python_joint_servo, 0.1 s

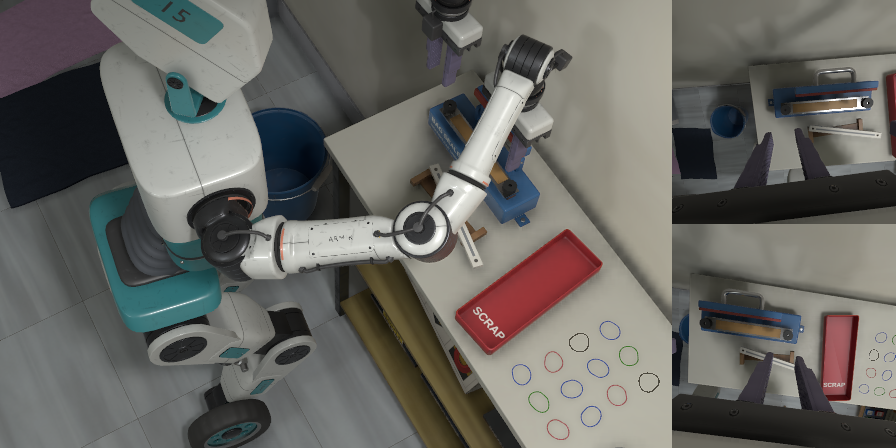R joints 108 28 -77 63 -85 116 30, 544 -222 200, 1 -1 -100, 13 -99 1, 37. L joints 111 -4 -80 46 101 -110 -115, 516 -16 200, -1 -1 -100, 19 -98 1, 37. Torso joints 261. Base. Camera -54 -969 1620, 17 45 -88, 93 -37 -1
right.servo_j([1.883, 0.491, -1.351, 1.100, -1.488, 2.018, 0.525])
right.gripper.move(0.037)
left.servo_j([1.940, -0.070, -1.395, 0.799, 1.757, -1.924, -2.010])
left.gripper.move(0.037)
torso.move(0.261)
base.move(0.000, 0.000, 0.000)

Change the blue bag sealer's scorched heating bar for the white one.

right.servo_j([1.905, 0.489, -1.386, 1.097, -1.457, 2.001, 0.527])
left.servo_j([1.943, -0.076, -1.396, 0.794, 1.751, -1.927, -2.072])
torso.move(0.260)
